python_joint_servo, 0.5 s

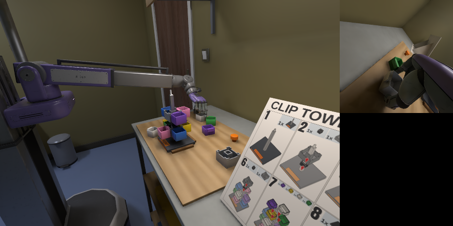R joints 8 79 303 -50 -78 81, 819 -250 40, -14 -21 -97, 16 -97 19, 35, tips 15 10 122, 16 84 123, 6 36 87, -9 32 79, -18 32 70. Torso joints 702. Base. Camera 342 -1020 395, 33 88 -34, 92 -38 -10
arm.servo_j([0.133, 1.384, 0.303, -0.867, -1.361, 1.419])
arm.gripper.move(0.035)
arm.move_thumb(0.015, 0.010, 0.122)
arm.move_index(0.016, 0.084, 0.123)
arm.move_middle(0.006, 0.036, 0.087)
arm.move_ring(-0.009, 0.032, 0.079)
arm.move_little(-0.018, 0.032, 0.070)
torso.move(0.702)
base.move(0.000, 0.000, 0.000)

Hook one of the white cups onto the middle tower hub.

arm.servo_j([0.133, 1.383, 0.304, -0.869, -1.366, 1.422])
arm.gripper.move(0.013)
arm.move_thumb(0.015, 0.017, 0.122)
arm.move_index(0.016, 0.072, 0.123)
arm.move_middle(0.006, 0.036, 0.085)
arm.move_ring(-0.009, 0.031, 0.076)
arm.move_little(-0.018, 0.032, 0.069)
